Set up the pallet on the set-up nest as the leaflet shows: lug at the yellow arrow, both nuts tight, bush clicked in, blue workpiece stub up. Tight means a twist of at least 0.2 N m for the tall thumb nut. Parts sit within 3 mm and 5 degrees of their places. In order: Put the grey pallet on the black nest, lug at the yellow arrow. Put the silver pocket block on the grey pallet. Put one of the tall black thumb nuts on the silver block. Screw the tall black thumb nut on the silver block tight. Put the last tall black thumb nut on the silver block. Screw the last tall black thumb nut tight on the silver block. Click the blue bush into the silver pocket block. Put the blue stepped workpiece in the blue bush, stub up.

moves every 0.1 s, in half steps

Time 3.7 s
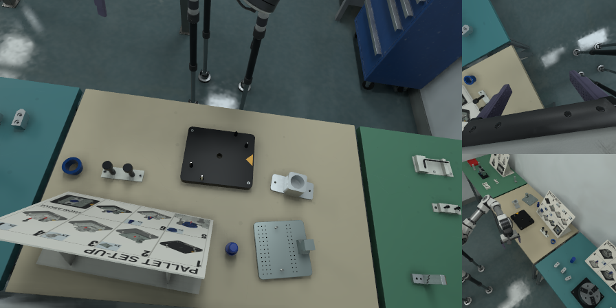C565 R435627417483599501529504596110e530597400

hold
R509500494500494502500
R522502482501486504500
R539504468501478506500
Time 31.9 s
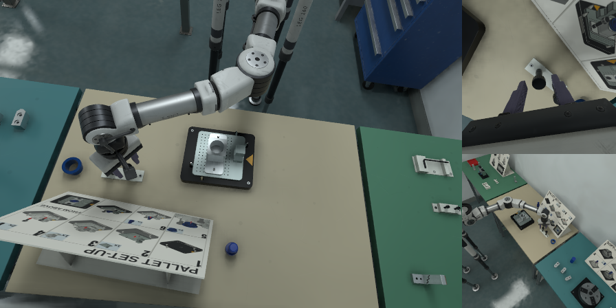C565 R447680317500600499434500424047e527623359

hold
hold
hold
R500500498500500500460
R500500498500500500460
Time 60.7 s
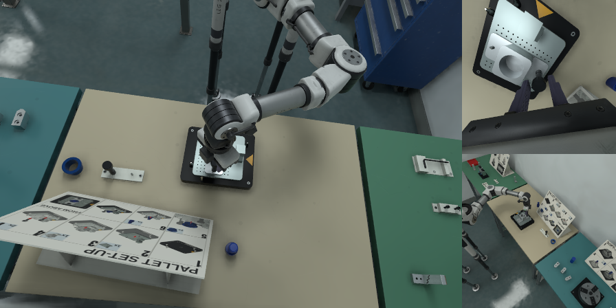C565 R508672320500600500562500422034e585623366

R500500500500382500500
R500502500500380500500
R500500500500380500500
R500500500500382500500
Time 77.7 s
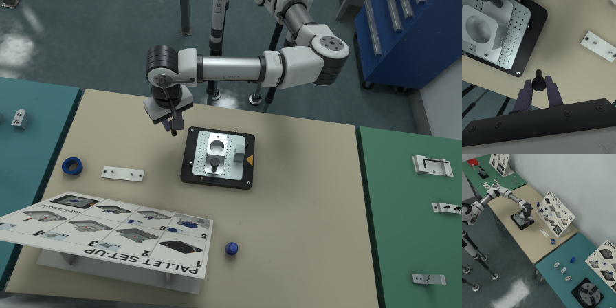C565 R478665345499600500419499441025e567610361

R549496508500462500500e548500514
R549494506502462500500
R549494504502460500500
R549494504500460500500
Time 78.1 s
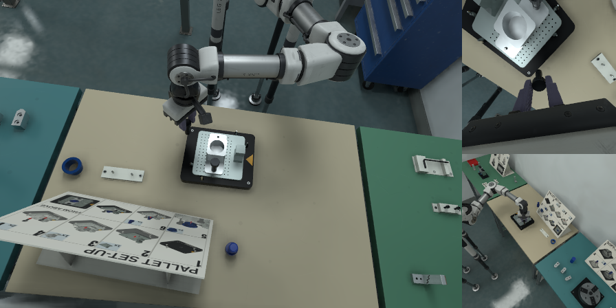C565 R488664347499600500438499422025e577609365

R549496504500460500500
R549496502500462498500
R549496502500462498500
R549498502500462500500
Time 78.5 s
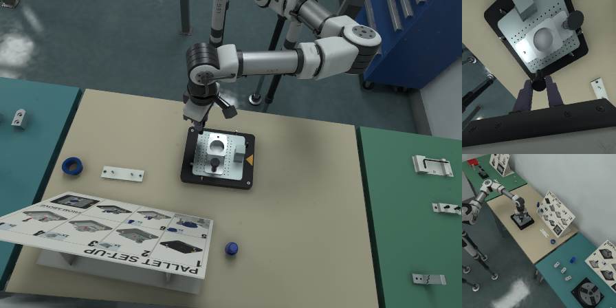C565 R498664347500600499462499408025e586607369

R549500504500460500500
R549502504500460500500
R545506505500464500500
R534516502502472500500
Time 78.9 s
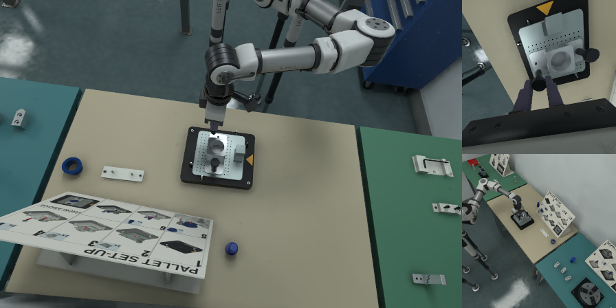C565 R508664348499600499488499401025e594606374

R522522501502482500500
R510516501
hold
R500500500
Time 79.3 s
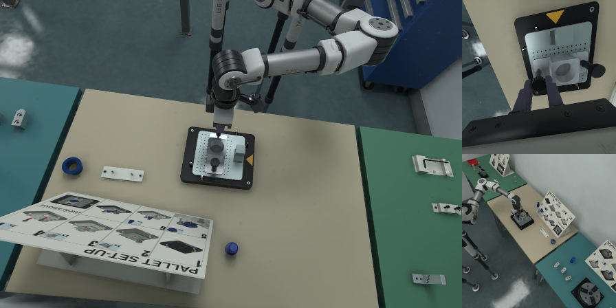C565 R511667348500600500496500400025e597607376

hold
hold
R500504500498500500500
R500506502
R500510502498498498500
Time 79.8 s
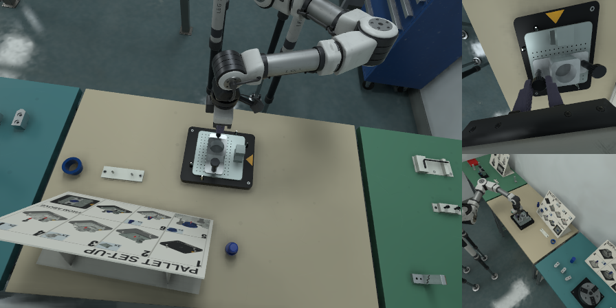C565 R511668348500600499496499400025e597607376

R500510502
R500512500
R500512500500508500500e502516498
R500510500500548502500
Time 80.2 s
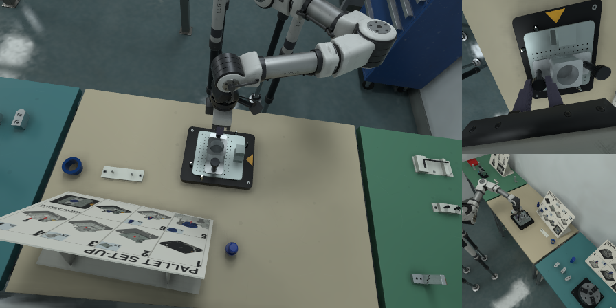C565 R511671348500600498492498400025e597608375

R500504500500590500500
R500504500500614500500
R500504500500618500500
R500504502500620500500
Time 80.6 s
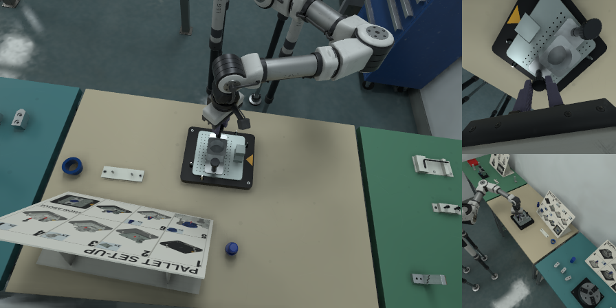C565 R511671348499600499425498434025e597612375

R500504502500620500500
R500504502502622500500e504526498
R500504502502622500500
R502504502502620500500
